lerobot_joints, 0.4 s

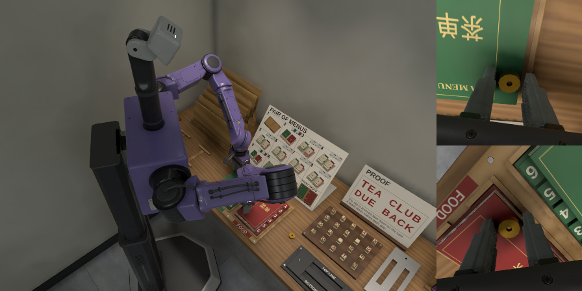R joints 106 14 41 115 73 50 -92, 358 -69 50, 0 0 -100, 8 100 0, 34. L joints 95 36 52 115 -85 -66 122, 388 131 50, 0 0 -100, -39 92 0, 34. Torso joints 833. Base. Camera 67 -757 1177, 17 68 -72, 97 -24 0
{"right_j1.pos": 106.0, "right_j2.pos": 14.0, "right_j3.pos": 40.7, "right_j4.pos": 115.2, "right_j5.pos": 72.5, "right_j6.pos": 49.6, "right_j7.pos": -92.0, "right_grip.pos": 36, "left_j1.pos": 94.6, "left_j2.pos": 36.2, "left_j3.pos": 51.6, "left_j4.pos": 114.9, "left_j5.pos": -85.1, "left_j6.pos": -66.0, "left_j7.pos": 122.5, "left_grip.pos": 36, "t1.pos": 832.8, "forward.pos": 0.0, "left.pos": 0.0, "turn_left.pos": 0.0}

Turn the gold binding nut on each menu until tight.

{"right_j1.pos": 106.5, "right_j2.pos": 14.2, "right_j3.pos": 40.8, "right_j4.pos": 115.5, "right_j5.pos": 72.8, "right_j6.pos": 49.8, "right_j7.pos": -95.1, "right_grip.pos": 17, "left_j1.pos": 95.4, "left_j2.pos": 36.0, "left_j3.pos": 51.0, "left_j4.pos": 115.0, "left_j5.pos": -84.6, "left_j6.pos": -65.5, "left_j7.pos": 124.0, "left_grip.pos": 17, "t1.pos": 831.0, "forward.pos": 0.0, "left.pos": -0.1, "turn_left.pos": 0.0}
